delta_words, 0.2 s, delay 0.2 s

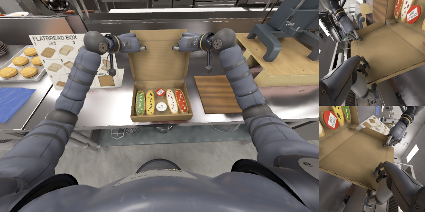R 128 312 564, 4 54 84, -100 -1 5, 31, tips 16 15 107, 16 78 108, 6 44 74, -10 40 66, -21 39 60. L -131 310 551, -10 54 84, -99 3 -14, 31, tips 15 -15 107, 16 -78 108, 6 -44 74, -10 -40 66, -21 -39 60. Base. Head -4 57. Camera 538, 0 84 54, 100 0 0

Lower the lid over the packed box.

R left 4 up 6 near 22 tipaway 4 ccw 13 tipleft 16 close 2t499502499i500500500m500500500r500500500l500500500 L right 6 up 7 near 22 tipaway 6 cw 12 tipright 15 close 2t499498498i500500500m499500500r500500500l500500500 B500500500
